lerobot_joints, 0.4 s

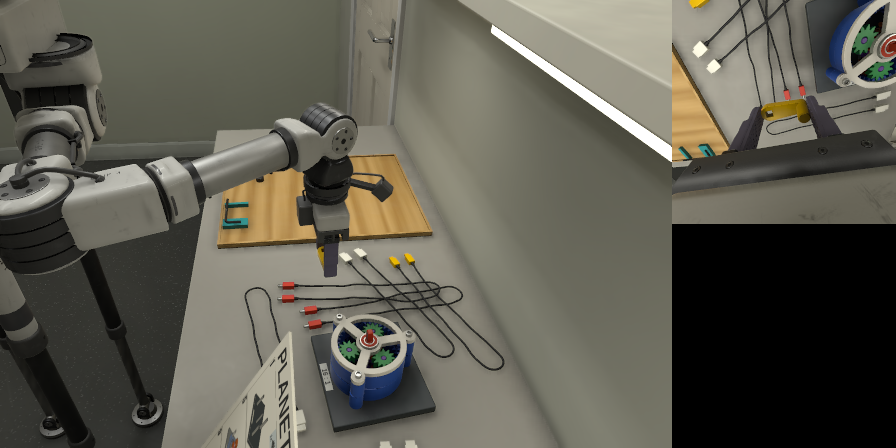R joints 81 93 -86 113 -86 92 27, 654 -190 128, 0 1 -100, 8 -100 -1, 59. Torso joints 632. Base. Camera 587 -802 641, 11 80 -59, 99 -12 2
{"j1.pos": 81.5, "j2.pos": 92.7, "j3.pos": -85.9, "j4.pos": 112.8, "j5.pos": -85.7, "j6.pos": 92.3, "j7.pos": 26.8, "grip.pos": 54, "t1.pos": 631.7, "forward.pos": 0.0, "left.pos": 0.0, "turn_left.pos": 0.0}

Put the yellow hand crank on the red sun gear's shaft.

{"j1.pos": 81.4, "j2.pos": 93.6, "j3.pos": -86.2, "j4.pos": 96.1, "j5.pos": -86.3, "j6.pos": 93.0, "j7.pos": 8.7, "grip.pos": 45, "t1.pos": 631.7, "forward.pos": -0.1, "left.pos": 0.0, "turn_left.pos": 0.0}
